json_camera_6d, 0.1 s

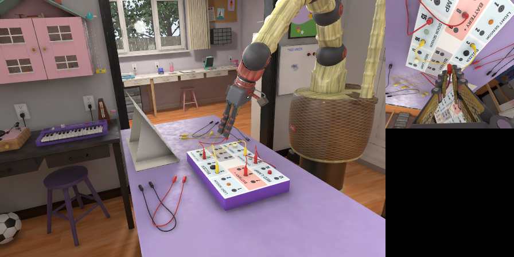R 122 5 874, -25 80 54, -62 29 -73, 10. Base. Camera 490, -6 -94 -34
{"arm": {"position": [0.122, 0.005, 0.874], "rotation": [0.743, 0.520, -0.421, -0.619, 0.295, -0.728], "gripper": 0.010}, "base": [0.000, 0.000, 0.000]}

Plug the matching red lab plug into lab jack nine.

{"arm": {"position": [0.148, 0.027, 0.835], "rotation": [0.832, 0.464, -0.304, -0.477, 0.317, -0.820], "gripper": 0.006}, "base": [0.000, 0.000, 0.001]}
